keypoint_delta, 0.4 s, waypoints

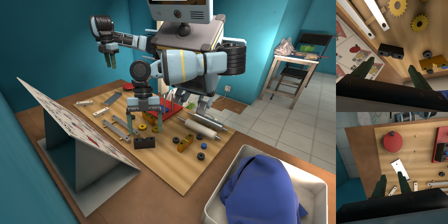R -311 284 885, 1 100 0, 84 -1 -54, 32. L -75 378 447, 5 92 -38, 99 -1 12, 94. Base. Camera 470, 1 55 83, 100 -2 0

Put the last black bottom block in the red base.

R495506506498500500498500500 L493507497502499501502497495 B500500500
